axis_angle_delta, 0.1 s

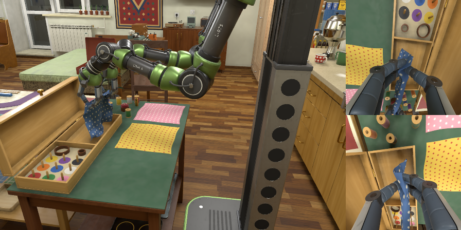R 627 -76 941, 12 0 -99, -99 4 -12, 0, tips 0 -7 145, 12 3 146, -12 3 147. L 630 104 965, 12 0 -99, 99 2 12, 0, tips 0 7 144, 12 -2 146, -12 -4 146. Base. Camera 178 1027 1371, 11 -90 -42, -99 -13 1

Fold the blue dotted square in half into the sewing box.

right position: -1.8 -0.1 -0.3; rotation: -0.08 1.00 -0.03 0.7; thumb: 0.0 3.0 -2.0; index: 0.0 -2.6 -1.5; middle: 0.0 -2.5 -1.5
left position: -1.8 0.1 -0.4; rotation: -0.01 1.00 0.02 0.9; thumb: 0.0 -2.8 -1.8; index: 0.0 2.2 -1.3; middle: 0.0 2.5 -1.4
base: 0.0 0.0 0.0
